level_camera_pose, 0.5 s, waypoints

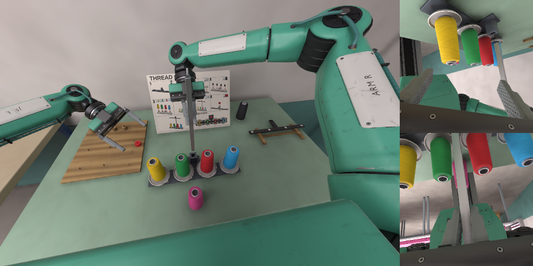R -29 301 326, 13 69 -72, 99 -1 17, 14. L -240 360 313, 79 51 -34, 54 -31 78, 100. Base. Camera 1317, 0 74 67, 100 0 0
R493575332513569428599499517014 L440590328579551466554469578100 B500500500

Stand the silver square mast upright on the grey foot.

R493584331513569428599499517000
